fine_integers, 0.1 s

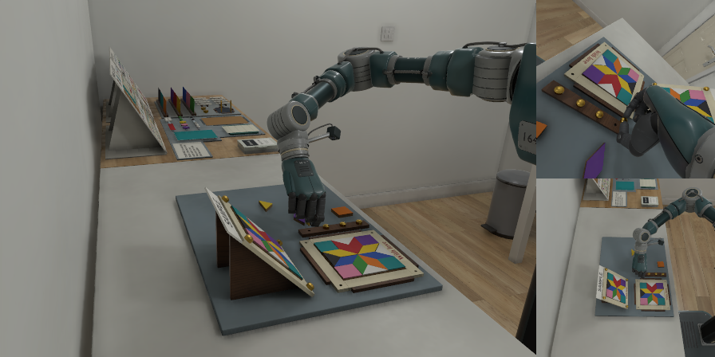R 471 -189 861, 1 0 -100, 1 100 0, 2, tips 18 33 107, 18 57 109, 6 44 68, -10 40 60, -21 39 55. Base. Camera 831 564 1287, -31 -88 -37, -95 33 2
47145,-18876,86071,157,31340,-12,205,1763,3337,10659,1849,5713,10866,631,4371,6844,-955,3997,6046,-2118,3944,5476,0,0,0

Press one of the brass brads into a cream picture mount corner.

48603,-16339,86027,163,31329,-31,20,1762,3616,10433,1880,5292,10597,630,4371,6602,-959,4004,5889,-2108,3994,5305,-1,-5,0
